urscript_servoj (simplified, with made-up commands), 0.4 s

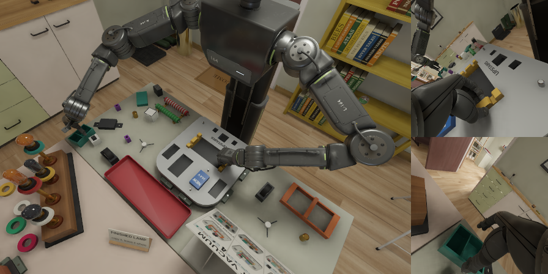R joints 67 41 -92 56 46 -74 107, 602 -430 60, 0 0 -100, 22 -97 0, 72, tips 12 -4 105, 20 79 107, 5 82 105, -8 34 55, -18 32 50. L joints 48 70 -89 125 82 -37 -45, 302 164 65, 0 -2 -100, 0 100 -2, 11, tips 13 -26 104, 20 -50 105, 5 -50 105, -9 -35 47, -18 -35 43. Torso joints 812. Base. Camera 687 332 813, -46 -34 -82, -64 77 4
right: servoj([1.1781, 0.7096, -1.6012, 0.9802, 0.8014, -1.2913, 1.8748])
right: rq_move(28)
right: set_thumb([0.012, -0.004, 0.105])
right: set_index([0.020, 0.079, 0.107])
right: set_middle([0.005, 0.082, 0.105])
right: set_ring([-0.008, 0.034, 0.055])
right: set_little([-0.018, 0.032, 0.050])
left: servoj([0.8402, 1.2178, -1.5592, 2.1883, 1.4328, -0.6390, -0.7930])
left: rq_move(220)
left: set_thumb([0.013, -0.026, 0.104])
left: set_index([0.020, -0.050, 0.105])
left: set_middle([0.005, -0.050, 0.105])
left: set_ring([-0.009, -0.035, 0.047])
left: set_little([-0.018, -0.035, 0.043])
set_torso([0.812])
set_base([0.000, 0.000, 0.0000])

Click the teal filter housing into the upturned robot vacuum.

right: servoj([1.1756, 0.7159, -1.6032, 1.0065, 0.7941, -1.2931, 1.8789])
right: rq_move(45)
right: set_thumb([0.012, 0.000, 0.105])
right: set_index([0.020, 0.083, 0.105])
right: set_middle([0.005, 0.078, 0.105])
right: set_little([-0.018, 0.032, 0.049])
left: servoj([0.8400, 1.2177, -1.5596, 2.1875, 1.4331, -0.6387, -0.7939])
left: rq_move(255)
left: set_thumb([0.015, -0.042, 0.099])
left: set_index([0.019, -0.043, 0.102])
left: set_middle([0.005, -0.044, 0.103])
